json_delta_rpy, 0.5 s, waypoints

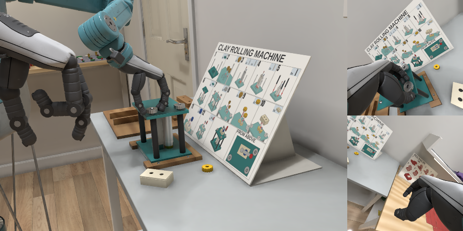R 448 -302 263, 0 0 -100, 97 26 0, 24, tips 15 19 125, 15 74 125, 6 43 74. L 430 180 149, 0 0 -100, -71 -70 0, 33, tips 16 -23 124, 24 -71 125, 6 -72 125. Base. Camera 668 -664 393, -20 93 -29, 98 19 -8

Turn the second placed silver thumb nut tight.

{"right": {"position": {"x": 0.0, "y": -0.2, "z": -0.2}, "thumb": {"thumb_x": 0.1, "thumb_y": -0.3, "thumb_z": 0.0}, "middle": {"middle_x": 0.4, "middle_y": 0.7, "middle_z": 0.1}}, "left": {"rotation": {"roll": 0.1, "pitch": 0.1, "yaw": -0.1}, "grip": 0.27, "thumb": {"thumb_x": -1.0, "thumb_y": -3.4, "thumb_z": 0.0}, "index": {"index_x": 0.0, "index_y": 3.5, "index_z": 0.0}, "middle": {"middle_x": 0.7, "middle_y": 3.5, "middle_z": 0.0}}, "base": {"forward": 0.0, "left": 0.1, "turn_left": 0.0}}
